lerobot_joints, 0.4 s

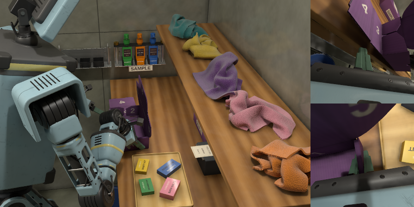R joints 26 18 -40 125 -11 -97 68, 419 -147 22, 59 -12 -80, -41 -90 -17, 9. L joints 20 49 -38 121 31 -26 46, 422 151 20, 63 -61 -48, -33 -77 55, 0. Torso joints 470. Base. Camera -268 -1134 937, 52 68 -51, 80 -61 1
{"right_j1.pos": 25.9, "right_j2.pos": 17.8, "right_j3.pos": -40.3, "right_j4.pos": 124.7, "right_j5.pos": -10.8, "right_j6.pos": -96.7, "right_j7.pos": 67.8, "right_grip.pos": 8, "left_j1.pos": 19.9, "left_j2.pos": 49.0, "left_j3.pos": -38.3, "left_j4.pos": 120.7, "left_j5.pos": 31.3, "left_j6.pos": -26.0, "left_j7.pos": 46.1, "left_grip.pos": 0, "t1.pos": 469.5, "forward.pos": 0.0, "left.pos": 0.0, "turn_left.pos": 0.0}

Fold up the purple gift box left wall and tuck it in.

{"right_j1.pos": 27.8, "right_j2.pos": 16.5, "right_j3.pos": -43.0, "right_j4.pos": 121.1, "right_j5.pos": -14.0, "right_j6.pos": -99.4, "right_j7.pos": 66.3, "right_grip.pos": 0, "left_j1.pos": 27.9, "left_j2.pos": 46.3, "left_j3.pos": -42.4, "left_j4.pos": 115.8, "left_j5.pos": 38.2, "left_j6.pos": -26.0, "left_j7.pos": 44.4, "left_grip.pos": 2, "t1.pos": 469.1, "forward.pos": 0.1, "left.pos": 0.0, "turn_left.pos": 0.0}
